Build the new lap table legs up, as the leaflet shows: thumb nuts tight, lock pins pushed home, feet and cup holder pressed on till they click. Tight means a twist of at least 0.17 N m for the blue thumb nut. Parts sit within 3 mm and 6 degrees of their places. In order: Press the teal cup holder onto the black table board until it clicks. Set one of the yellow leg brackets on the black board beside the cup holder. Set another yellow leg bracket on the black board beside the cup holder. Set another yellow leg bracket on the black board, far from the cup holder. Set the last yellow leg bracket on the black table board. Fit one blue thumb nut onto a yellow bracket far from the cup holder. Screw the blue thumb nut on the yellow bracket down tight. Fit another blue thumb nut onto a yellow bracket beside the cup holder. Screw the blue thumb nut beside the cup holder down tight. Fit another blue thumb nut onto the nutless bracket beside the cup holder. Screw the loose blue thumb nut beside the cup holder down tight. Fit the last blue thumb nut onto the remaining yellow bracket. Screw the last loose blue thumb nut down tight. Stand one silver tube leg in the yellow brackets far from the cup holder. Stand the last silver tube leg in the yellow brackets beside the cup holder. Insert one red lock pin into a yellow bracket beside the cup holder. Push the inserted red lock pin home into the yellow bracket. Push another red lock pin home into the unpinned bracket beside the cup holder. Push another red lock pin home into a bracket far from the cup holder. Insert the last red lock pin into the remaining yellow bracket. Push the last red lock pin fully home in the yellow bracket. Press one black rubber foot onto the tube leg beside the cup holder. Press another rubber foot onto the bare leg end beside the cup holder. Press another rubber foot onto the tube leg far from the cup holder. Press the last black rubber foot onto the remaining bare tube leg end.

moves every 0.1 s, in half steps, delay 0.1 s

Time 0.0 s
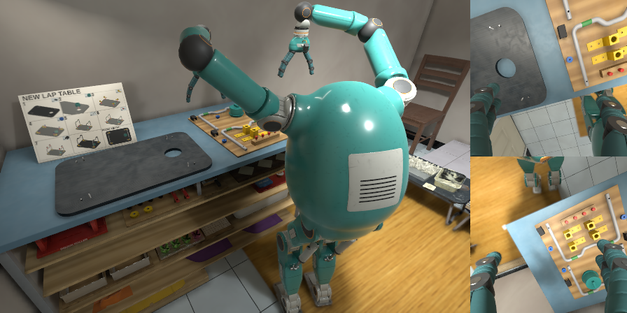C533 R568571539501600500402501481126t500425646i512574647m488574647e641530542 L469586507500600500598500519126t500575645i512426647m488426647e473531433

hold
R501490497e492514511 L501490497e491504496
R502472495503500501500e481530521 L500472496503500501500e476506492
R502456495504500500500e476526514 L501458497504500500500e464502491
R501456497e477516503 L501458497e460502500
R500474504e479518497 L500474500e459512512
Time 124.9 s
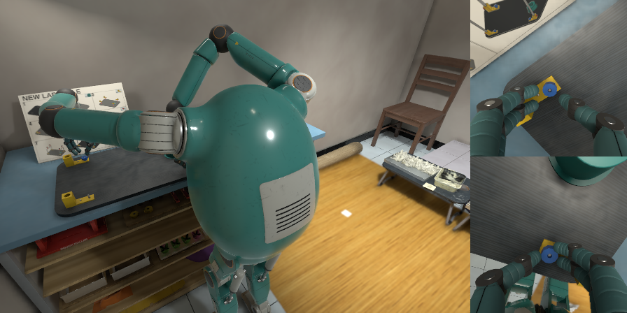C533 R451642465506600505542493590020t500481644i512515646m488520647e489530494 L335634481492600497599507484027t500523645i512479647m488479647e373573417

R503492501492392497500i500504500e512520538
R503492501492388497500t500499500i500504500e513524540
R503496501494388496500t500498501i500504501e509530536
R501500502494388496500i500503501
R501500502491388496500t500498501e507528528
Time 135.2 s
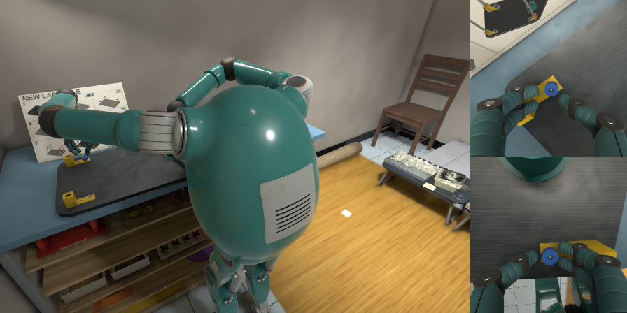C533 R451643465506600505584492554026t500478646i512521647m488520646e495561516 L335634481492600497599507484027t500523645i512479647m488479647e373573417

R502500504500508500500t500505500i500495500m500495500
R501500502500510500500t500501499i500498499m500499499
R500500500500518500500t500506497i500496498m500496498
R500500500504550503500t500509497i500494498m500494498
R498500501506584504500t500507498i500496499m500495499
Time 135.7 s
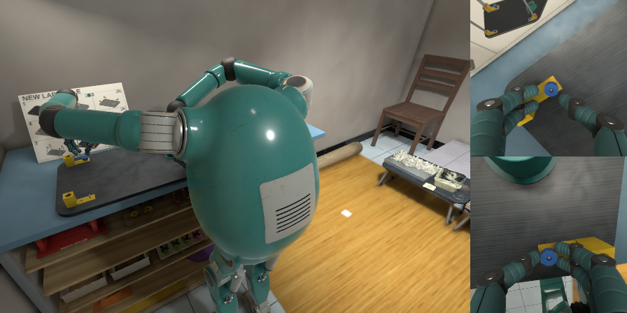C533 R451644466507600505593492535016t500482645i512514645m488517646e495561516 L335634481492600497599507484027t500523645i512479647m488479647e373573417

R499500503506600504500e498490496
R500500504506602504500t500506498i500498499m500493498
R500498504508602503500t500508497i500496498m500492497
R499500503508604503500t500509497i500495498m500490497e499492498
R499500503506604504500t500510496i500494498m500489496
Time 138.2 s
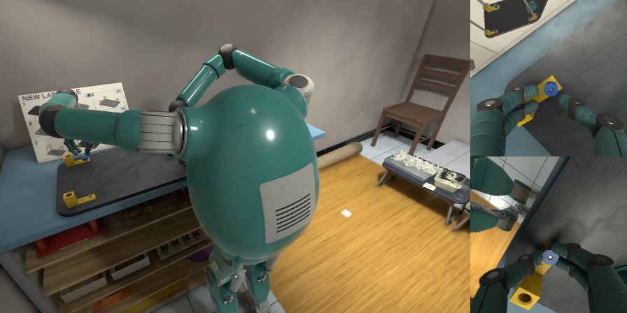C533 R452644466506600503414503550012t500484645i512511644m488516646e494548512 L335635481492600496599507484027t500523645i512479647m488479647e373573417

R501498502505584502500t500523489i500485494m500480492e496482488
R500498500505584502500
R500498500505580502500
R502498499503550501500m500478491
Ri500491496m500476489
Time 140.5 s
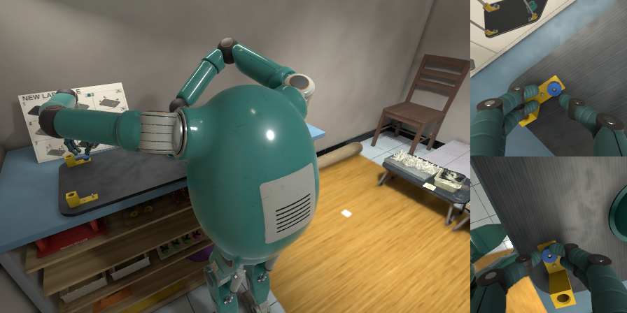C533 R453642467506600504456499590021t500480645i512514644m488523647e495544511 L335634481492600497599507484027t500523645i512479647m488479647e373573417

R501508502494408496500i500506502
R498508501495416498500i500501501m500499500
R500506500497448499500t500500501
Ri500498500
hold
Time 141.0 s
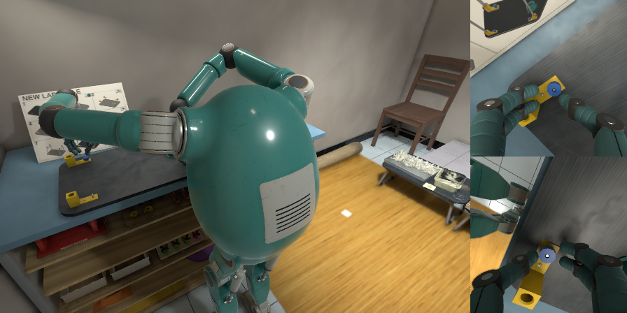C533 R453643468506600503410504544028t500477645i512522646m488522647e495548513 L335634481492600497598507484027t500523645i512479647m488479647e373573417

R500500500500500500500
hold
R500500500t500505500i500496500m500495500
R504500500500504500500t500506500i500495500
R507500501500506500500t500501500m500494500
R504500503500508500500i500495500m500494499
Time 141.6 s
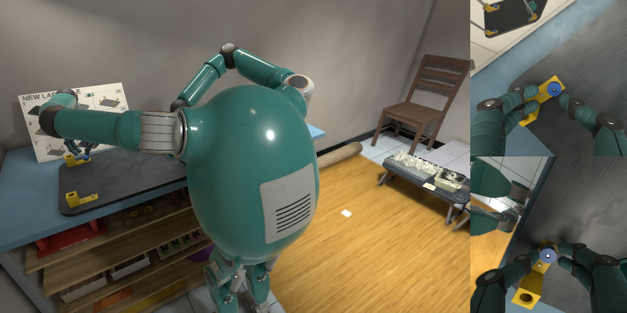C533 R453643467506600503411504545022t500480646i512519646m488519647e495548513 L335634481492600497599507484027t500523645i512479647m488479647e373573417

R501500502500516500500i500495500m500495500
R500500500503540501500t500508498i500497499m500496499e497488490
R502500499505566502500t500518493i500490496m500490496
R503500496506578504500t500526488i500484492m500484492
R501500497505574502500t500525488i500482492m500484492
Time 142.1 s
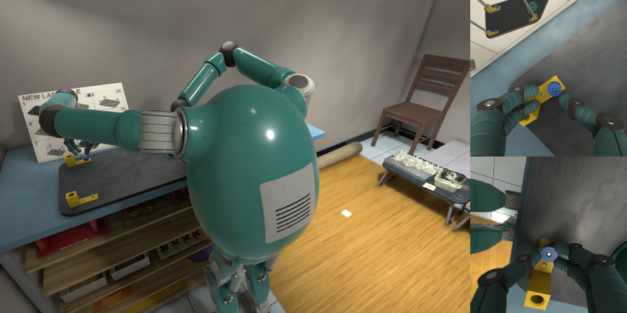C533 R454643467506600503434501575013t500484645i512515646m488513646e495545512 L335634481492600497599507484027t500523645i512479647m488479647e373573417

R500500500503546501500t500522489i500482492m500483492
hold
R501498502500504500500
hold
Rt500517492i500487494m500487494 L504498498500502500500
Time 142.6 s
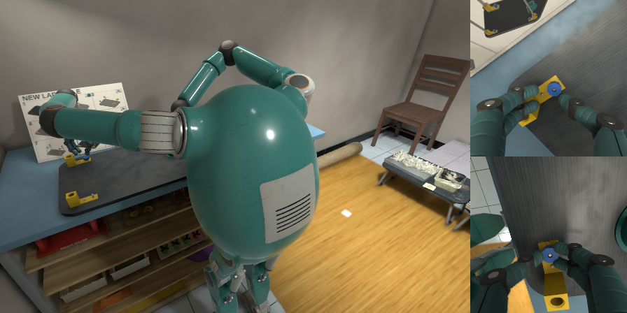C533 R453644467506600504457499590012t500485645i512514646m488513646e495545511 L335634481492600497599507484027t500523645i512479647m488479647e373573417

Rt500506498i500496499m500495499 L522490487500508500500
R501496502t500499500i500501500m500501500 L547482472500518500500
Rt500498500i500502500m500502500 L572472455501532497500
R503496501t500497500i500503500m500503500 L590466444502544495500
Rt500497500i500504500m500504500 L597462439502552495500
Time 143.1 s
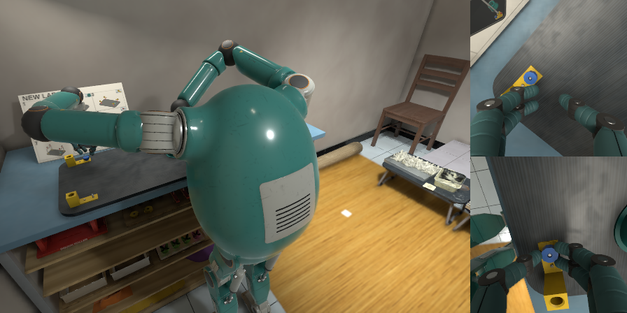C533 R454643467506600504457499590018t500482645i512517646m488516646e495545511 L349629472493600499592507462027t500523645i512479647m488479647e370567400

R503494501t500490500i500511500m500511500 L599460438500558496500
R500482500t500491500i500512500e503482496 L601460439499560494500
R499468503i500509500m500508500 L601460439498562492500
R500462522i500503500 L599460439498562492500
R502460548 L599460439499560494500
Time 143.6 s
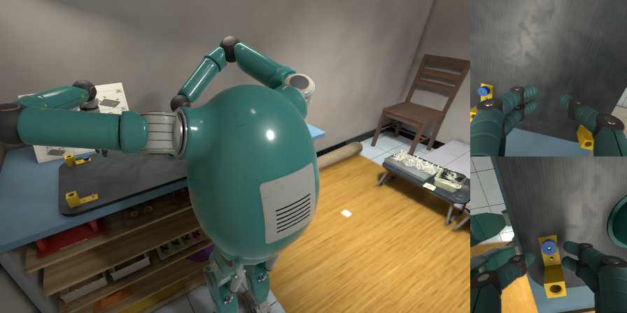C533 R454637469506600504457499590038t500472645i512528646m488526646e498540512 L376619455496600502558504418027t500523645i512479647m488479647e373557380

R502466580500502500500 L599462439497556495500
R501474605500504500500i500499500 L595464444497548495500
R501478618499504503500 L574470456498534496500
R504480621499504503500e562500540 L552478470498522496500
R510482620500504500500e559500533 L528488484498512496500
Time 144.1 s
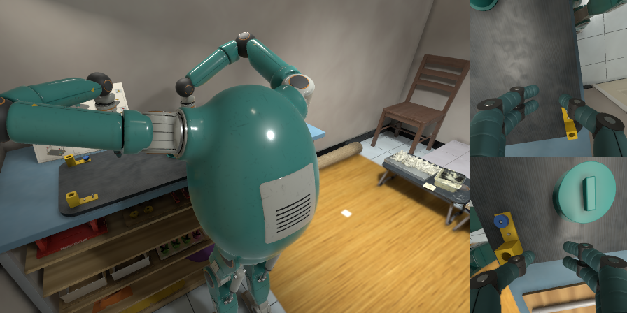C533 R454629497504600503460499592038t500472645i512527646m488527646e514539524 L399610441499600501523501403027t500523645i512479647m488479647e378549369

R517484619500504500500e558506531
R525488617501504502500e562508530
R534490617501506502500e563508527
R543492613501506502500e563508523
R550496609501504502500e562510521
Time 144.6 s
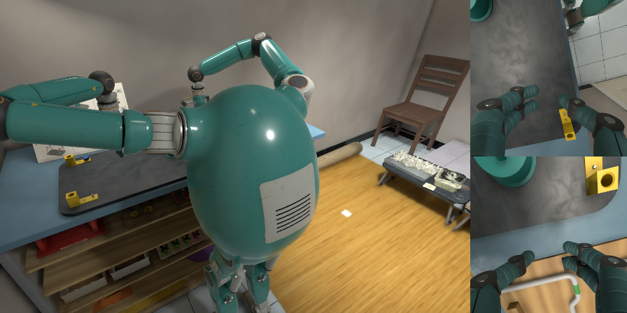C533 R462626529504600502464499593038t500472645i512527646m488527646e531542532 L400610440500600501521501402027t500523645i512479647m488479647e378549369

R556496608499504503500e563510518
R562502603498506501500
R566498601501506502500
R568500600501506502500
R572504596e547514506
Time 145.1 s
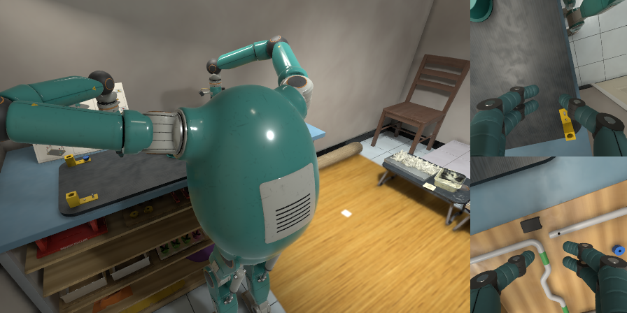C533 R478626555502600501468499595038t500472645i512527646m488527646e545545535 L400610440500600501521501402027t500523645i512479647m488479647e378549369

R576506594501504502500e544510503
R582506589501506502500
R589512581500506500500
R595512574501504502500
R600516566501504502500
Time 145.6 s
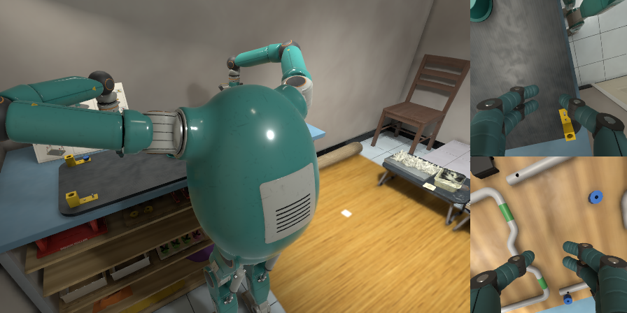C533 R503628581500600500473500596038t500472645i512527646m488527646e561550536 L400610440500600501521501402027t500523645i512479647m488479647e378549369

R604518560501504502500e547514497
R605520555500504500500e542512495
R604524551500504500500e536518496
R599528547501504502500e532522497
R579526537
